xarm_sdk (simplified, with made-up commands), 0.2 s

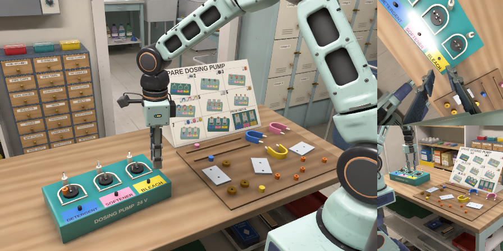R 472 239 149, 1 0 -100, 96 -26 1, 33. Base. Camera -208 512 635, 78 -43 -46, -47 -88 3
arm.set_servo_cartesian([472.1, 239.1, 149.4, 179.7, -0.3, 74.7])
arm.set_gripper_position(206)
base.move(0.0, 0.0, 0.0)

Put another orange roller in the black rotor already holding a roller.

arm.set_servo_cartesian([457.4, 173.5, 144.7, 180.2, 0.0, 67.6])
